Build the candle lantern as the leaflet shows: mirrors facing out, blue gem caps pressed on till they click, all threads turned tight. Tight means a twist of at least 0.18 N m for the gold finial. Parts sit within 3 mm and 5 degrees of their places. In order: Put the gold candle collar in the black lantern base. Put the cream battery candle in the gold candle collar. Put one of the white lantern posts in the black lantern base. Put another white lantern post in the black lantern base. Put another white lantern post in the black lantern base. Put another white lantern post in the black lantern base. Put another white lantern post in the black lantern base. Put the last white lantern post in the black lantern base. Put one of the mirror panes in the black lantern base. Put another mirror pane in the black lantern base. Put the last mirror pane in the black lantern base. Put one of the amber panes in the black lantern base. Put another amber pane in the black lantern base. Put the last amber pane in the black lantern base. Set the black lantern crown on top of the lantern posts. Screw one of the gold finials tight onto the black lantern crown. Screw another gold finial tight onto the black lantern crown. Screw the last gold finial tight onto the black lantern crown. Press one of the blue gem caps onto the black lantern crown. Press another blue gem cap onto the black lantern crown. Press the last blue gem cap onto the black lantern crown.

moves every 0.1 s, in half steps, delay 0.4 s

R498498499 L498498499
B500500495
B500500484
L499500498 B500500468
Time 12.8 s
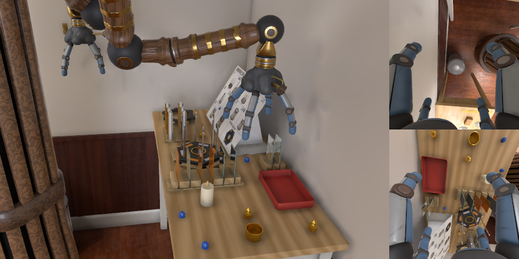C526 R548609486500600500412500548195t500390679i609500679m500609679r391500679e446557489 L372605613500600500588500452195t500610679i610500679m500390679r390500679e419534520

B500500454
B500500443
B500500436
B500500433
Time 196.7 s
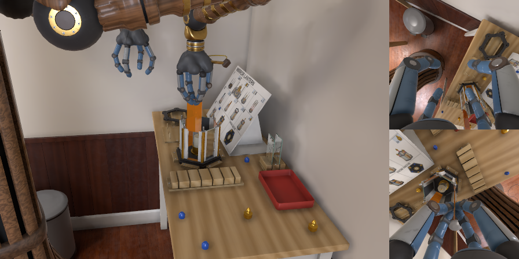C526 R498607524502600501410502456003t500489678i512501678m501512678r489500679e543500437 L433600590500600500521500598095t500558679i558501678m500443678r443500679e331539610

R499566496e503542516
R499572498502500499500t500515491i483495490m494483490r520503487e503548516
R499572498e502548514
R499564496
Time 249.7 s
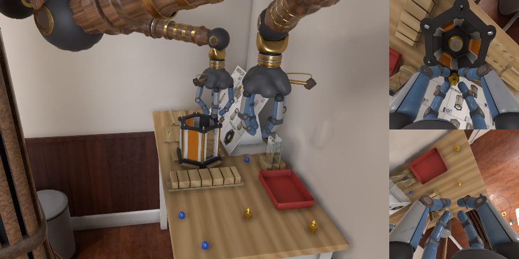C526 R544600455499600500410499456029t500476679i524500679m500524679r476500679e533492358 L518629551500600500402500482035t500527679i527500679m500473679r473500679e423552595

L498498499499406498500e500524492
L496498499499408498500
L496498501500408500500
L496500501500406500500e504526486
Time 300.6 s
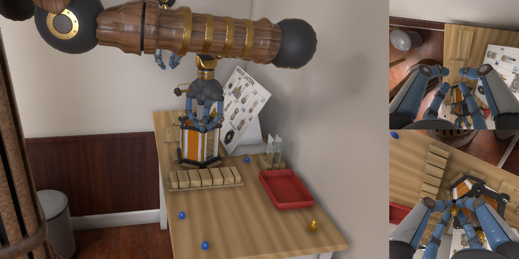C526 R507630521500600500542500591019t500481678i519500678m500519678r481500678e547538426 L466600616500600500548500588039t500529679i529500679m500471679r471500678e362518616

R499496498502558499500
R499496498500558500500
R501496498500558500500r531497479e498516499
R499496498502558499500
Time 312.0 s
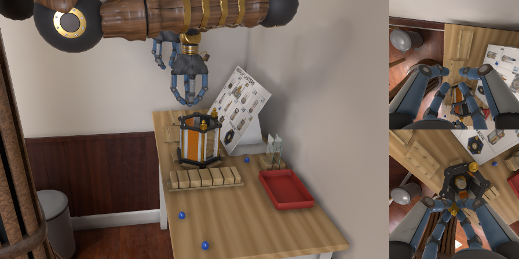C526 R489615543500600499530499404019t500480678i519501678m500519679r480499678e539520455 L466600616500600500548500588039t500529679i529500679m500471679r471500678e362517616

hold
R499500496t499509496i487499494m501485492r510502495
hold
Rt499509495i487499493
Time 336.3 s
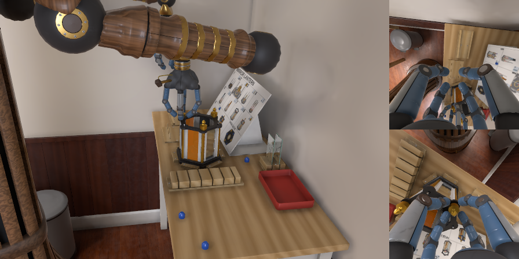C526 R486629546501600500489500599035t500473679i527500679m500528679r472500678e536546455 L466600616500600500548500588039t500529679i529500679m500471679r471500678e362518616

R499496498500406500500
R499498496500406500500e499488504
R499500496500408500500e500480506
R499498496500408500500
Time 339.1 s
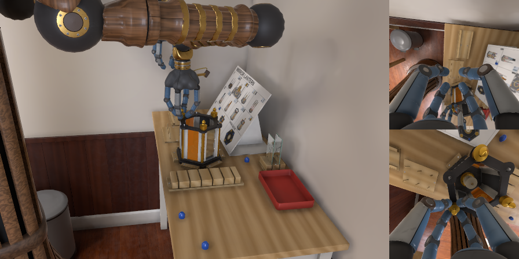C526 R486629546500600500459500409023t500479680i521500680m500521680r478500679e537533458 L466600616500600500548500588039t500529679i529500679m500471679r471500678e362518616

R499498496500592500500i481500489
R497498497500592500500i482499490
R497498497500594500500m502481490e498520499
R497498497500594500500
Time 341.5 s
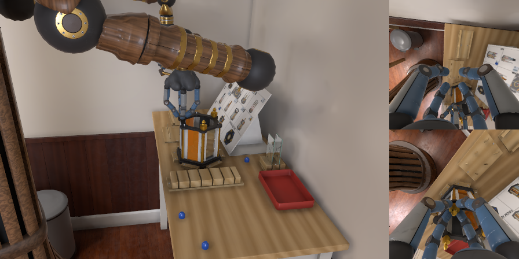C526 R486630546500600500600500492020t500481679i520500679m500520679r480500678e533561453 L466600616500600500548500588039t500529679i529500679m500471679r471500678e362518616

hold
Rr518499490
hold
Rt500510495i487499493m500486493r513500493
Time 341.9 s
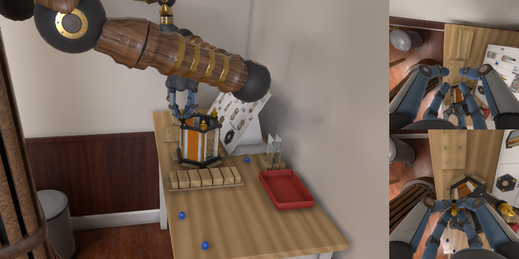C526 R486630546499600500574501433020t500481679i520500679m500520679r480500678e531568451 L466600616500600500548500588039t500529679i529500679m500471679r471500678e362518616

Rt500503498i496500498m500496498r504500498
R499498496500496500500t500499500i501500500m500501500r499500500
R499498496500492500500t500499500i501500500m500501500r499500500
R499498496500486500500t500499500i501500500m500502500r498501500
R499498496500470500500t500498499i502500499m500502499r498501499e504482507
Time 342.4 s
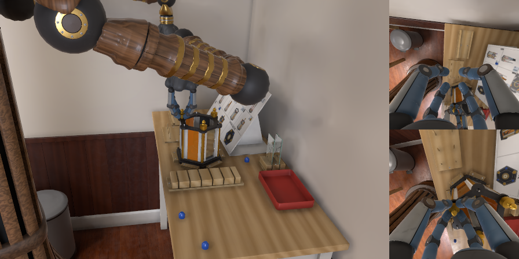C526 R486630546499600500573500431020t500480679i520500679m500520679r480500678e531568452 L466600616500600500548500588039t500529679i529500679m500471679r471500678e362518616

R499498496500452500500t500494500i505500500m500506500r494500500
R501498498500430500500t500495500i506500499m500505500r495500500
R501496498500414500500i504500500r497500501e509470508
R501496496500408500500r499500501
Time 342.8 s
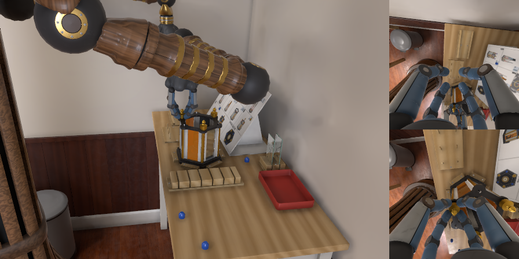C526 R486630545500600500581500442025t500478679i523500679m500522679r478500678e532566452 L466600616500600500548500588039t500529679i529500679m500471679r471500678e362518616

R499498496500406500500r499500501e509468508
R499498498500406500500
R499498498501408502500e506470507
R499498496501408502500
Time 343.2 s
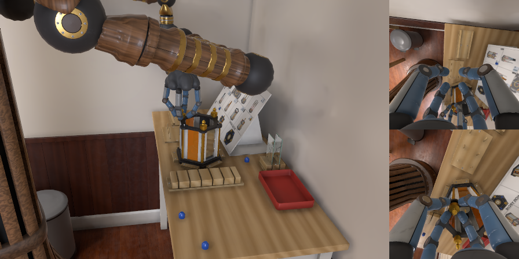C526 R486629545500600500600500500034t500473679i528500679m500527679r473500678e534560453 L466600616500600500548500588039t500529679i529500679m500471679r471500678e362518616

R501498496500406500500
R499498498500406500500e503474510
R499498498500408500500
R499498498500408500500e502476508
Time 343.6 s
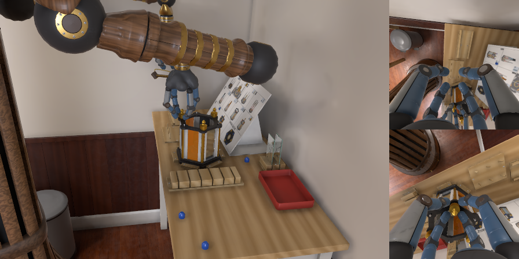C526 R486629545500600500575500567035t500473679i528500679m500527679r473500679e535553454 L466600616500600500548500588039t500529679i529500679m500471679r471500678e362518616

R501498496500406500500
R501496496500406500500
R499498496500406500500e500478508
R499498498500406500500
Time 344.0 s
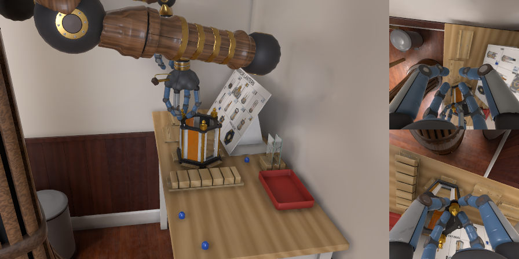C526 R486629545501600500511500599035t500473679i528500679m500527679r473500679e536547455 L466600616500600500548500588039t500529679i529500679m500471679r471500678e362518616

R499498498500408500500
R499498496500408500500e500484506
R499498496500406500500
R499498498500406500500e500482506
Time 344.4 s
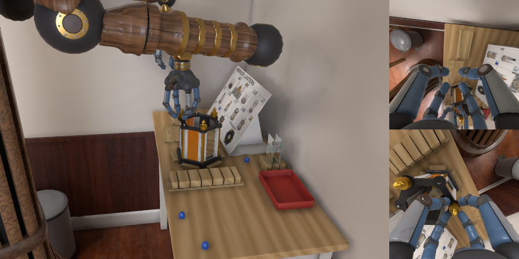C526 R486629545501600500441500581035t500473679i528500679m500527679r473500679e537542456 L466600616500600500548500588039t500529679i529500679m500471679r471500678e362518616

R501498498500408500500
R499498498500408500500e499488504
R499500496500406500500
R499498496500406500500e499488504
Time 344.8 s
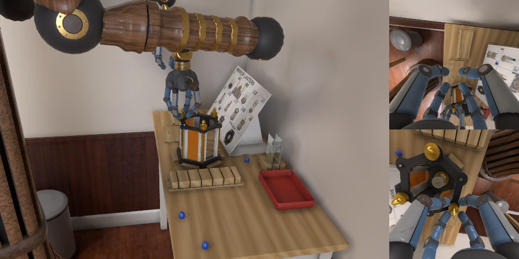C526 R486629545500600500402500521035t500473679i528500679m500527679r473500679e537538457 L466600616500600500548500588039t500529679i529500679m500471679r471500678e362518616

R499498496500406500500
R499498498500406500500e498486507
R499498498500408500500
R501498498500408500500e499488504
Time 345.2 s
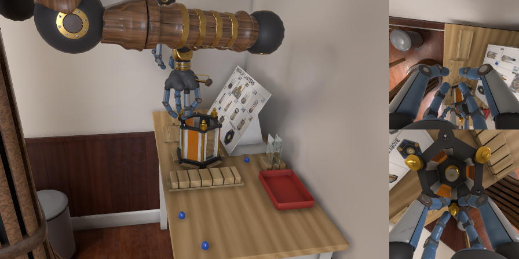C526 R486629545500600500413500451035t500473679i528500679m500527679r473500679e537535457 L466600616500600500548500588039t500529679i529500679m500471679r471500678e362518616

R501498496501406502500
R499496496501406502500e499496502
R499498498502420499500
R499500498502456499500
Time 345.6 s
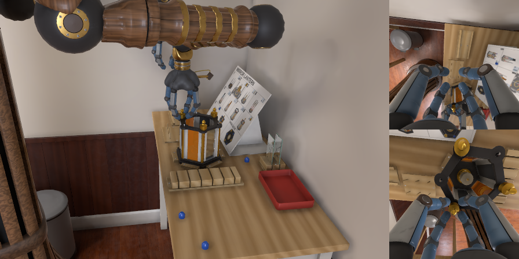C526 R486629545500600500468500405035t500473679i528500679m500527679r473500679e537532458 L466600616500600500548500588039t500529679i529500679m500471679r471500678e362518616

hold
R501498498500500500500
hold
R499498496t500504500i496500500m500496500r504500500
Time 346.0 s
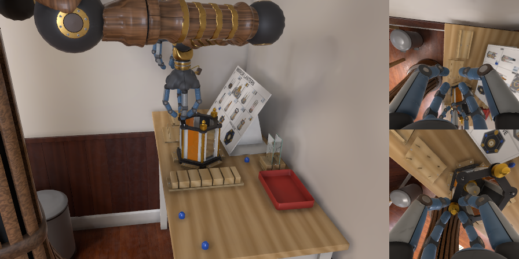C526 R486629545500600500523500403035t500473679i528500679m500527679r473500679e537531458 L466600616500600500548500588039t500529679i529500679m500471679r471500678e362518616

R499498496500504500500t500505500i495500500m500495500r505500500
R499498496500512500500t500505500m500495500r505500500e497500505
R499498498500530500500t500505500i495500500m500495500r505500500
R499498498500548500500t500501500i495500500m500495500r505500500
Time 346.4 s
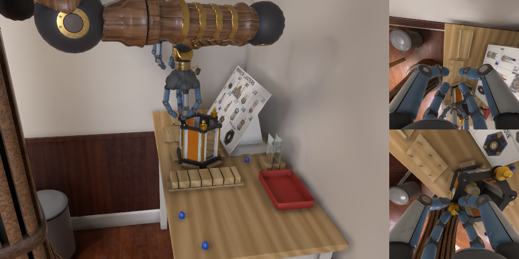C526 R486629545500600500523500403034t500474679i527500679m500527679r473500679e537531458 L466600616500600500548500588039t500529679i529500679m500471679r471500678e362518616

R501500496500570500500i495500500m500495500r506500500e500506500
R501498496500588500500t500503499i498500499m500498499r502500499
R499498496500592500500t500512494i486501492m500487492r514500492
R499500496500594500500t500521489i475501484m500475484r526499483e499516498
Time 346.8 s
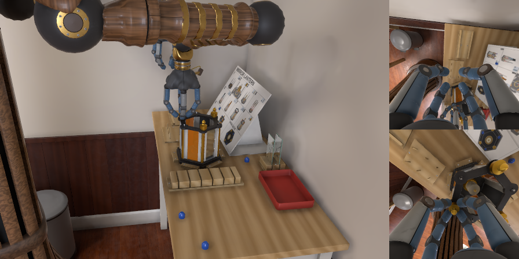C526 R486629546500600500501500400023t500478680i522500679m500521679r479500679e537531458 L466600616500600500548500588039t500529679i529500679m500471679r471500678e362518616

R501498496500594500500t500525484i468501478m500468478r533499476
R499496496499594498500t500524485i469501479m500469479r533499477e498514501
R499496496499594498500t500523486i470500480r532499478e497512503
R499496498500592500500
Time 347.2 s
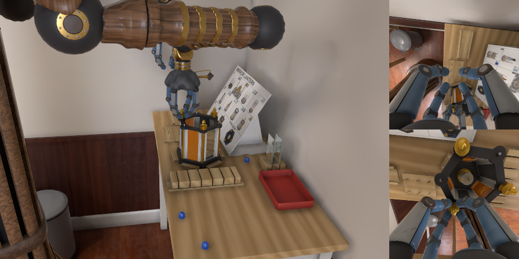C526 R486629546499600500436500423020t500480679i520500678m500519678r480500679e537534458 L466600616500600500548500588039t500529679i529500679m500471679r471500678e362518616

R499496496500592500500e498514501
R501496496500594500500
R499496496500594500500e498514501
R499496498500594500500
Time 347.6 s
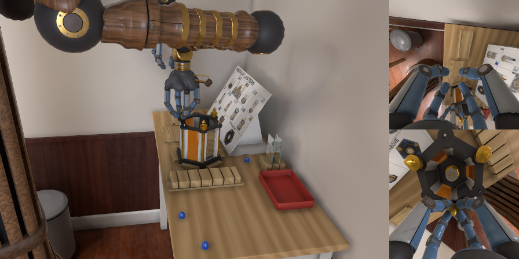C526 R486630545500600500401500485019t500481678i519500678m500519678r481501678e537537457 L466600616500600500548500588039t500529679i529500679m500471679r471500678e362518616

R499496498500592500500
R501496496500592500500e496518501
R501496496500594500500
R499496498500594500500e496518501
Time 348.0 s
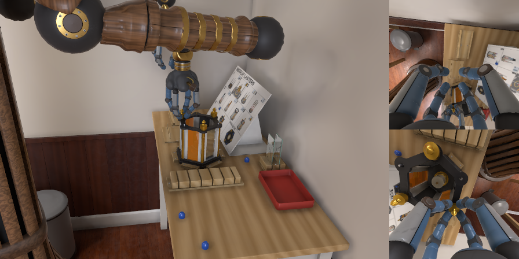C526 R486630545500600500416500555019t500481678i519500678m500519678r481501678e537540456 L466600616500600500548500588039t500529679i529500679m500471679r471500678e362518616

R499496498500594500500
R501496496500594500500
R501496496500594500500e496520499
R499496496500592500500t500522487i470499481
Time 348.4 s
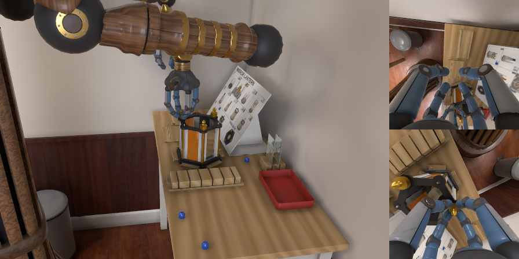C526 R486630545500600500474500597019t500481678i519500678m500519678r481501678e537544455 L466600616500600500548500588039t500529679i529500679m500471679r471500678e362518616

R499496496500590500500
R499496496500580500500e494522500
R499496496500566500500
R499496496500560500500e496512501
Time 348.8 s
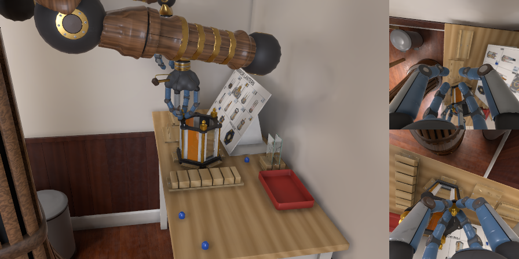C526 R486630545500600500545500589019t500481678i519500678m500519678r481501678e536550454 L466600616500600500548500588039t500529679i529500679m500471679r471500678e362518616

R499496498500558500500t500520488i473501483m497472482r528496481
R499496498499558498500t500522486i469502480m496469479r531495479
R499496498499558498500
R499496498500558500500e494514502
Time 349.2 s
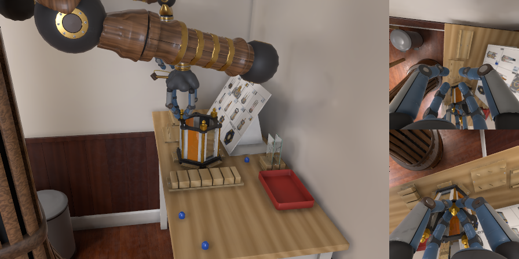C526 R486630545500600500585501552019t500481679i520498678m502519678r482502678e535554453 L466600616500600500548500588039t500529679i529500679m500471679r471500678e362518616

R499496498502558499500i469503480m495469479r531494479
R499496498502558499500
R499496496500556500500i469507479m492469479r530491479e494514502
R499496496499538498500
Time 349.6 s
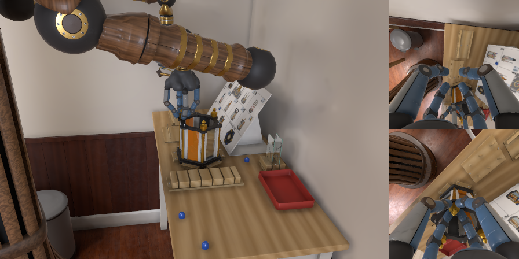C526 R486630545499600499599501511019t500480679i520497678m503519678r482503678e534558453 L466600616500600500548500588039t500529679i529500679m500471679r471500678e362518616

Rt500523486i470511480m488470479r530486479
Ri471513480r530484478
hold
Ri471515480m487470479r531482478
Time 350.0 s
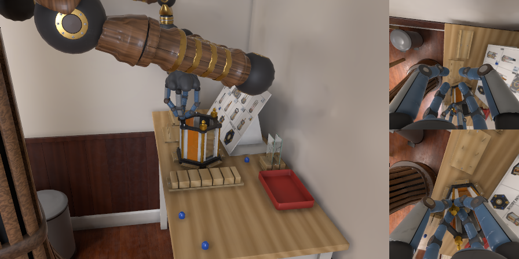C526 R486630546500600500597500474018t500480679i519493678m506518678r482507678e533561452 L466600616500600500548500588039t500529679i529500679m500471679r471500678e362518616

hold
Rt501523486i471517480m485470479r531480478
hold
Rt501523486i471518480r531479477
hold
Rt501523486i471518480m484470479r531478477
Rt501524485i473506482m484472480
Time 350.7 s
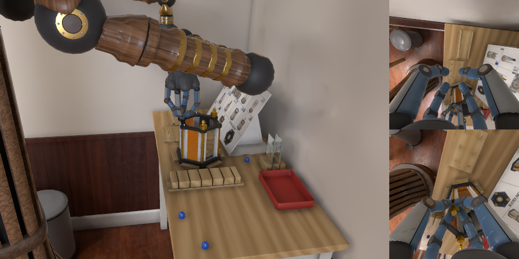C526 R486630546500600500596500473019t500480679i519495678m505519678r482506678e533561453 L466600616500600500548500588039t500529679i529500679m500471679r471500678e362518616

R497496497500502500500t501525485i482492489m493474483r531481477
Rt501525484i491483496m515482488r522500485
R502498499500500500500t500522487i492481496m515489494r523513485
hold
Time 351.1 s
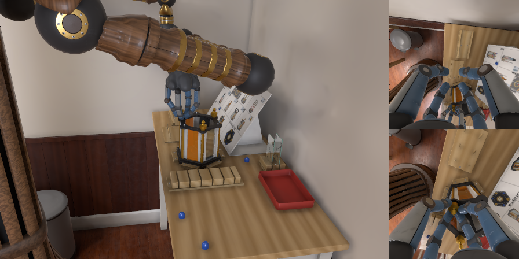C526 R486630545500600500596500473007t500481678i501518666m485508671r487491675e533561452 L466600615500600500548500587039t500529679i529500679m500471679r471500678e362518616

Rt500518490i496481499m514494498r517512490
R501496498t500513493i502481503m514500502r510512494
R499496496t500510494i506481505m513504504r506512497
R498496494t500508496i507482506m512507505r503511499
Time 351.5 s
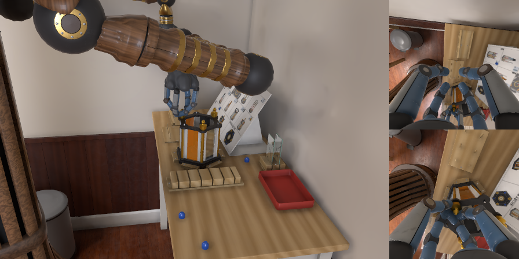C526 R485630545500600499596500472001t500481678i501518666m486502667r489488674e533561452 L466600616500600500548500588039t500529679i529500679m500471679r471500678e362518616

R495496497t500506497i508483506m510507505r501510500
R493498498t500505497i508484506m509507504r500508500
R493498498t500504498i508484506m508505504r499506501
R493498498i507485505m507504502r498504501
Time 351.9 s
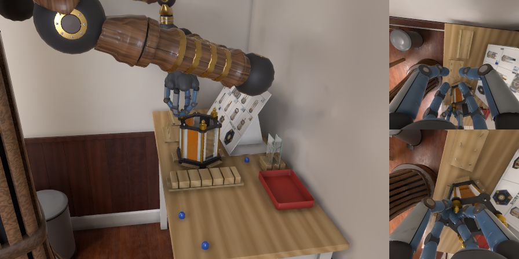C526 R485629544500600499596500471005t500481679i506516669m491506671r488492675e533561452 L466600615500600500548500587039t500529679i529500679m500471679r471500678e362518616

R493498496t500503499i507486505m506502502r498503501
R490498495t500502499m505502501r498502501
R491494497
R491484498i504487504
